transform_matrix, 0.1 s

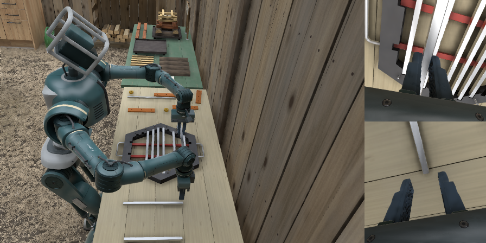R 496 -324 75, -1 0 -100, -1 100 0, 36. L 507 17 132, 0 0 -100, -100 -4 0, 12. Base. Camera 391 -1133 1037, 8 80 -59, 100 -5 7
right matrix: -1.000 -0.010 -0.006 0.496 -0.010 1.000 0.000 -0.324 0.006 0.000 -1.000 0.075; gripper: 0.036
left matrix: 0.040 -0.999 -0.002 0.507 -0.999 -0.040 -0.003 0.017 0.003 0.002 -1.000 0.132; gripper: 0.012
base: 0.000 0.000 0.000

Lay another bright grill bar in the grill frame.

right matrix: -1.000 -0.010 -0.005 0.496 -0.010 1.000 0.000 -0.324 0.005 0.000 -1.000 0.075
left matrix: 0.017 -1.000 -0.002 0.506 -1.000 -0.017 -0.002 0.009 0.002 0.002 -1.000 0.133; gripper: 0.000
